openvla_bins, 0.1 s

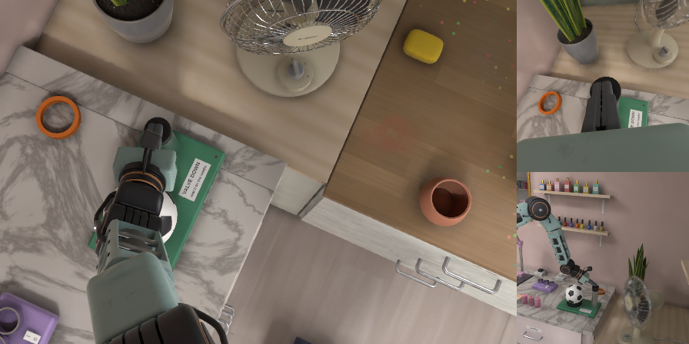R -163 -82 996, 6 -73 68, 100 8 0, 0. Camera 1141, 1 -16 -99

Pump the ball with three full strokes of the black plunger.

128 127 122 128 128 128 0
